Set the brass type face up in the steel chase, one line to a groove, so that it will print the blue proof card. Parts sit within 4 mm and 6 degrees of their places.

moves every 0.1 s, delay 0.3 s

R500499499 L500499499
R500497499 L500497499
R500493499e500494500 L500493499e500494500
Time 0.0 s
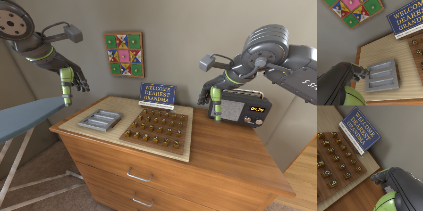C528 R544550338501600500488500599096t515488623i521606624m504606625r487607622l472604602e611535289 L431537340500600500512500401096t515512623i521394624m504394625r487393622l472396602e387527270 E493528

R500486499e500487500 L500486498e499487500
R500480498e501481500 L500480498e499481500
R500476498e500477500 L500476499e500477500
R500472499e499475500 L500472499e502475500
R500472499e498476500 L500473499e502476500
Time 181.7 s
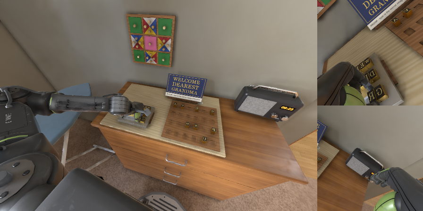C545 R611545295500600499540501592096t515488623i521606624m504606625r487607622l472604602e630536214 L474622348499600500473499404010t515472624i515437626m506455563r490457556l478458551e393558310 E524545

hold
Lt501486496i502515495
Lt501495499i501506499
Lt500501500i500499500
Lt500503500i500497500
Lt500504500i500495500
L499498499t500504500
L499493499t500501500i500496500m500500502r500501501l500501501
L500487499m500501504r500501502
L504483500i500500499m500500506r500502506l501502505
L508483503m500500506l501502505
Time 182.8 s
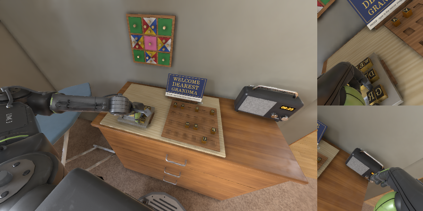C545 R611545295500600499540501592096t515488623i521606624m504606625r487607622l472604602e630536214 L474621348499600499473499404018t515477624i515431626m506455563r490457556l478458551e393558310 E524545

L517486506m500501506l501502504
L524490510r500500502l500501504
L533495513m500500502r500500502l500500503e531498527
L540498516m500500502r500500502
L545498518r500500502
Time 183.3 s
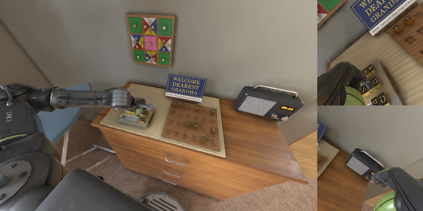C545 R611545295500600499540500592096t515488623i521606624m504606625r487607622l472604602e630536214 L479614350499600500473499404017t515476624i515431625m506457572r490459562l479461556e399557316 E524545

L547499518500500499500m500500501r500500502l501500501
L548499518
L547498519
L547498519e547501515
L547499519e549499512
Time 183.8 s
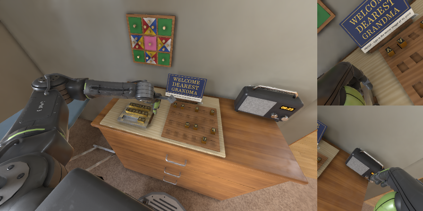C545 R611545295500600499540501592096t515488623i521606624m504606625r487607622l472604602e629536214 L502614359499600499473499404017t515476624i515431625m507457574r490459565l479461559e421558330 E524545

L543500517501501499500e544501508
L538501515e540501505
L530503513e532503502
L522504510
L513504506
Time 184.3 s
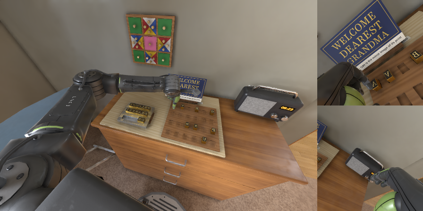C545 R611545295500600499540501592096t515488623i521606624m504606625r487607622l472604602e629536213 L526614370500600499472499404017t515476624i515431625m507457574r490459566l479461560e445558336 E524545

L507506503
hold
L500500500
hold
hold
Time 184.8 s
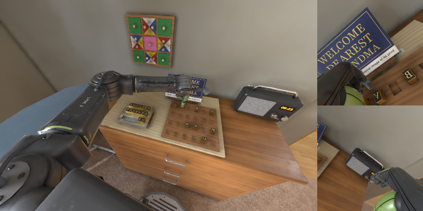C545 R611545295500600499540501592096t515488623i521606624m504606625r487607622l472604602e629536213 L536617374500600500472500404017t515476624i515431625m507457574r490459566l479461560e453560336 E524545

hold
hold
hold
L498498500
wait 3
L498504500t500502500i500498500
L498509501
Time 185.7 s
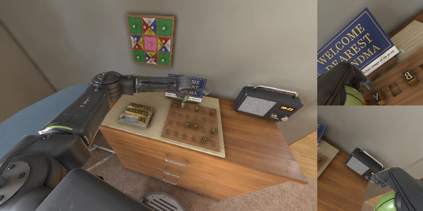C545 R611545295500600499540501592096t515488623i521606624m504606625r487607622l472604602e629536213 L536617374500600500472500404017t515476624i515431625m507457574r490459566l479461560e453560336 E524545

L498511501
L499511500
L499509499
L499506499
hold
hold
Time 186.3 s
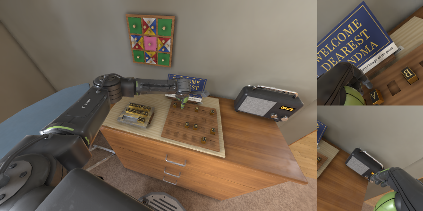C545 R611545295500600499540501592096t515488623i521606624m504606625r487607622l472604602e629536213 L536622375500600500472500404020t515478624i515429625m507457574r490459566l479461560e453563335 E524545

hold
Lt500494500i500510500
hold
Li500505500
Lt500496500i500499500
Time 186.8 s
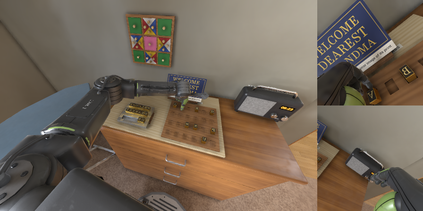C545 R611545295500600499540501592096t515488623i521606624m504606625r487607622l472604602e629536213 L536623374500600500472500404018t515477624i515431625m507457574r490459566l479461560e453564335 E524545

Lt501500500i500501500
Lt501495499i501509498m500500499l500500499
Lt501489497i502516496m500500497r500500497l500500497
Lt501484495i503519494m500500497
Lm500500497r500500497l501500497
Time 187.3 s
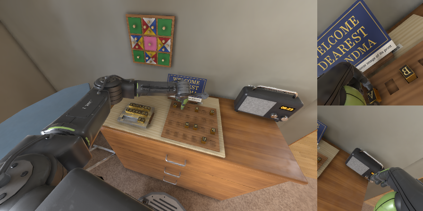C545 R611545294500600499540501592096t515488623i521606624m504606625r487607622l472604602e629536213 L536623375500600500472500404011t515472624i515434626m507457574r490459566l479461560e453564335 E524545

L498498499t502483495i503518494m500500497r500500497l501499497
L498493499i503519494m500500497
L498487499m500500497r500500497l500500498
L497480498500503500500t501484495m500500497l500500498
L494476498500507500500m500500497r500499497l500500498
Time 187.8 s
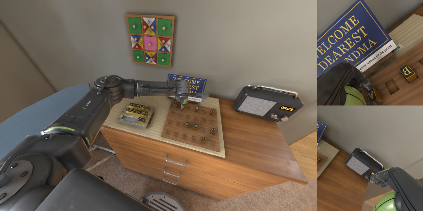C545 R611545294500600499540501592096t515488623i521606624m504606625r487607622l472604602e629536213 L536623375500600500472500404009t515471624i515436626m507457569r490460561l479460555e453564335 E524545

L490479497500512500500e482487501
L485486495500517500500m500499497r500499498l500499499
L480492493500524500500
L476497492500529500500
L474499491500533499500t502483495i503518494m500499499r499499499l500499499
